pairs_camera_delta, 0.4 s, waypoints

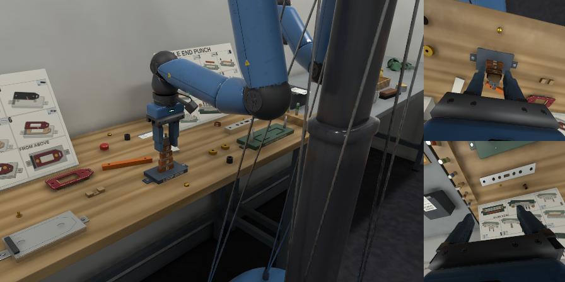R 187 -293 1375, -20 79 57, -75 25 -62, 94. L -129 9 1024, -4 91 42, -70 27 -66, 42. Base. Camera 1380, 4 -91 -42

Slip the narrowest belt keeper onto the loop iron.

R: position x=+0 y=+0 z=+0 | L: position x=+7 y=-50 z=-11 rotation rx=+0.0 ry=-0.4 rz=-0.3 grip=-11 | base forward=+0 left=+0 turn_left=+0.0
